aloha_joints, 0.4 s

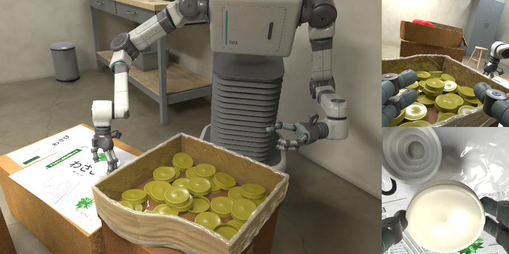R joints 37 61 -39 92 52 -65 -39, 587 -516 412, 9 -6 -99, 45 89 -1, 72, tips 0 -46 145, 12 43 146, -12 44 146. L joints 9 13 3 119 96 -59 23, 583 120 629, 47 -88 0, -87 -47 15, 61, tips 0 40 146, 12 -38 147, -12 -38 147. Torso joints 50. Camera 1503 24 1122, -87 -18 -46, -21 98 1
[0.153, 0.228, 0.054, 2.076, 1.681, -1.031, 0.394, 0.48, 0.000, 0.040, 0.146, 0.012, -0.038, 0.147, -0.012, -0.038, 0.147, 0.642, 1.060, -0.686, 1.612, 0.911, -1.127, -0.687, 0.57, 0.000, -0.046, 0.145, 0.012, 0.043, 0.146, -0.012, 0.044, 0.146, 0.050]

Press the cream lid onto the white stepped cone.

[0.155, 0.228, 0.054, 2.075, 1.680, -1.030, 0.395, 0.48, 0.000, 0.039, 0.146, 0.012, -0.038, 0.147, -0.012, -0.038, 0.147, 0.418, 1.248, -0.639, 1.802, 0.929, -0.996, -0.570, 0.45, 0.000, 0.000, 0.131, 0.012, 0.007, 0.138, -0.012, 0.005, 0.137, 0.050]
